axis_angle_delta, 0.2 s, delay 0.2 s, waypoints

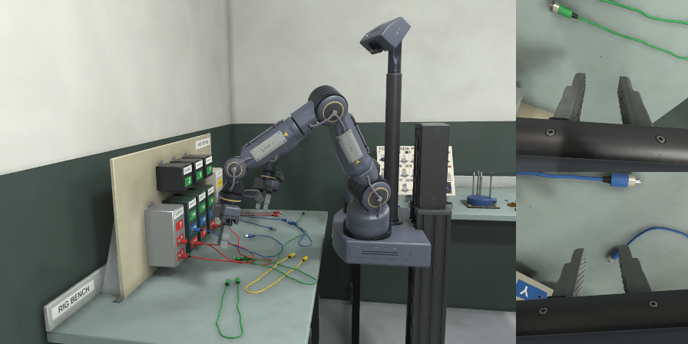R 492 -218 110, 17 27 -95, -85 53 0, 34. L 488 426 164, 20 9 -98, -42 91 0, 34. Base. Camera 142 1599 574, 19 -97 -16, -98 -19 -2

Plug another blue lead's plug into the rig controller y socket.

right position: -1.1 -1.4 0.0; rotation: 0.03 -0.01 1.00 36.8
left position: 0.0 0.1 -0.1; rotation: 0.14 -0.60 -0.79 0.5
base: 0.0 0.0 0.0
